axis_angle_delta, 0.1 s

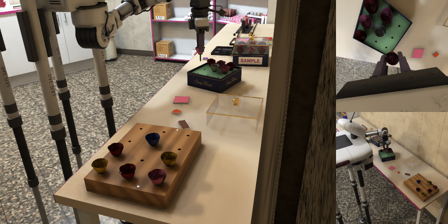R 571 238 168, 0 0 -100, 53 -85 0, 32. Base. Camera 1050 -928 510, -43 78 -44, 89 46 -6

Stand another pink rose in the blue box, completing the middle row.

position: -0.6 4.8 -0.1; gripper: 2.9
base: 0.0 0.0 0.0
